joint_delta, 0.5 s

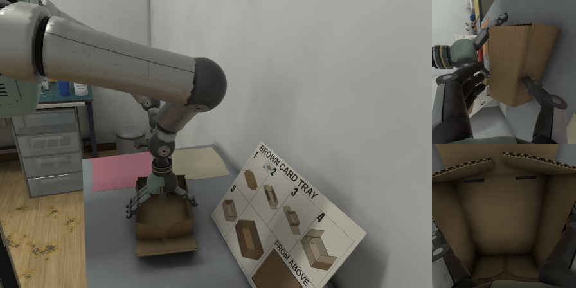R joints 80 12 -125 99 -55 -16 6, 398 -53 39, 1 0 -100, -98 18 -1, 126, tips 0 -103 125, 23 102 129, 0 102 128, -23 103 128. L joints 61 46 -110 85 -17 41 33, 432 77 98, -18 -88 -44, 9 43 -90, 69, tips 0 43 145, 23 -43 147, 0 -43 147, -23 -43 147. Torso joints 855. Base. Camera 202 -793 670, 39 80 -45, 91 -41 8

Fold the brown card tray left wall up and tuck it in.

R495497497492504499495500t500504503i500499501m500501499r500501499 L509494493508487472499499t500503501i500503500m500503500r500503500 B500500500
